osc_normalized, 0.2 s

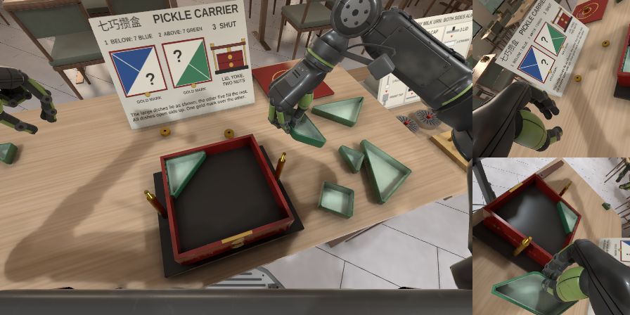R 425 -119 152, 5 -14 -99, -33 93 -15, 0, tips 15 39 124, 24 53 126, 5 53 125, -10 43 56, -22 42 51. L 370 370 220, -1 -1 -100, -93 37 0, 18, tips 15 -30 124, 24 -63 125, 7 -64 125, -10 -40 66, -22 -40 59. Base. Head 0 55. Camera 94 1 498, 57 0 -82, 0 -100 0

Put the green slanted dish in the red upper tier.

[-0.062, 0.142, 0.000, 0.001, 0.006, 0.357, 0.99, 0.000, 0.000, 0.000, 0.000, 0.000, 0.000, 0.000, 0.000, 0.000, 0.000, 0.000, 0.000, 0.000, 0.000, 0.000, 0.000, 0.000, 0.000, 0.000, 0.000, 0.000, 0.62, 0.000, 0.000, 0.000, 0.000, 0.000, 0.000, 0.000, 0.000, 0.000, 0.000, 0.000, 0.000, 0.000, 0.000, 0.000, 0.000, 0.000, 0.000, 0.000, 0.000]
